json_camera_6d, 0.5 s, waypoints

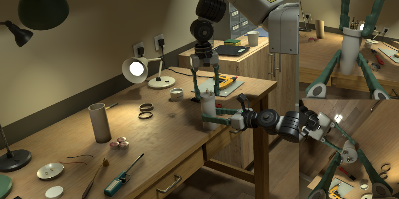R 223 -24 1366, 14 91 39, -98 19 -7, 57. L 241 59 1398, -73 -8 68, 65 -38 66, 52. Camera 691, -14 -91 -39
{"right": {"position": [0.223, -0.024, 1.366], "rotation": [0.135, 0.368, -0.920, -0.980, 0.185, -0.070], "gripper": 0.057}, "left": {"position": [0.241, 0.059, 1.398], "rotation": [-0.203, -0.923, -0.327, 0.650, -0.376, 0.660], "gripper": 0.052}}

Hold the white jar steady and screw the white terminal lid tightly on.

{"right": {"position": [0.224, -0.022, 1.366], "rotation": [-0.112, 0.402, -0.909, -0.983, 0.086, 0.160], "gripper": 0.047}, "left": {"position": [0.241, 0.059, 1.398], "rotation": [-0.214, -0.920, -0.330, 0.652, -0.385, 0.652], "gripper": 0.043}}
